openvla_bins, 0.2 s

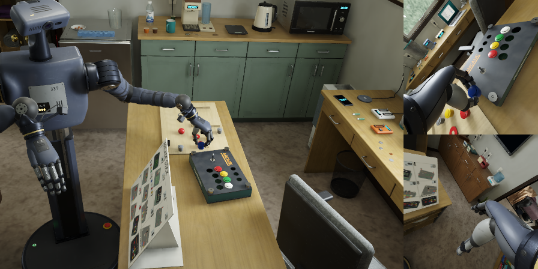R -452 133 1151, -7 83 55, 63 46 -62, 96, tips 15 -12 123, 21 106 124, 4 106 125, -13 107 122, -28 104 102. L -1 41 1792, -7 83 56, -98 -17 14, 27, tips 14 -24 124, 24 -66 125, 6 -66 125, -10 -42 56, -22 -42 51. Base. Camera 1130, 7 -83 -55

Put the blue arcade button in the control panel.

128 128 128 128 128 128 255 128 128 128 128 128 128 128 128 128 128 128 128 128 128 128 137 144 103 126 153 143 33 128 128 128 128 128 128 128 128 128 128 128 128 128 128 128 128 128 128
